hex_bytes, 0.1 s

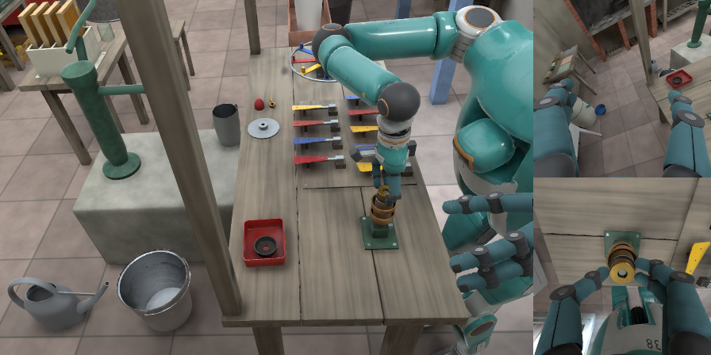R 203 682 613, 2 100 0, -7 0 100, 35, tips 0 -27 146, 12 26 147, -12 25 147. L 185 391 279, -90 42 9, 27 39 88, 126, tips 0 75 145, 12 -74 147, -12 -74 147. Camera 1657, -6 71 70, 100 9 0

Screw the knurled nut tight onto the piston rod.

800800800800800800B8B800800800800800800800800800800800800800800800000800800800800800800800800800
